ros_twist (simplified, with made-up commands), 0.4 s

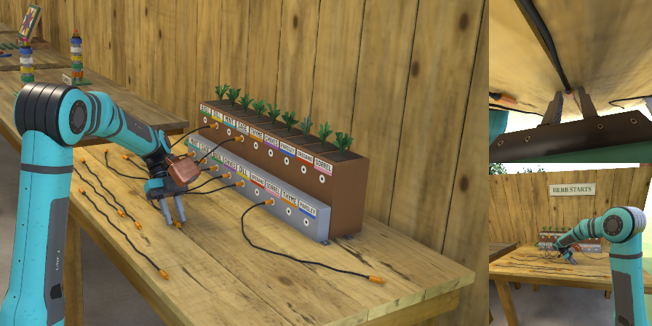R 502 333 836, 7 -66 -75, 100 10 0, 30. Base. Camera -48 -1141 1547, 43 84 -32, 90 -44 5

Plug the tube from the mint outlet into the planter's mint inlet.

twist: {linear: {x: 0.001, y: 0.001, z: -0.001}, angular: {x: -0.01, y: 0.00, z: 0.00}}
gripper: {position: 0.000}
cmd_vel: {linear: {x: 0.000, y: 0.000}, angular: {z: 0.000}}
